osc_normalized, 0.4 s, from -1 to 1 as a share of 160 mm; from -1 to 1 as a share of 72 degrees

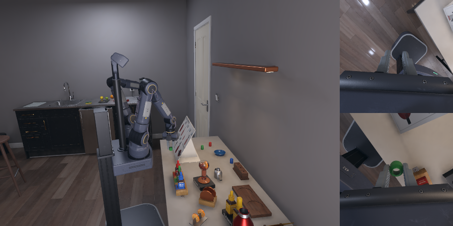R 298 -164 155, 0 1 -100, 76 -65 0, 27. L 240 411 328, 1 0 -100, 50 -87 1, 25. Base. Camera -182 -1501 808, 33 91 -26, 94 -35 -4

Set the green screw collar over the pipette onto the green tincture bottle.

[-0.085, -0.584, 0.085, 0.005, 0.001, 0.305, 0.99, -0.001, -0.002, 0.001, 0.000, 0.000, 0.000, 0.55, 0.000, 0.000, 0.000]
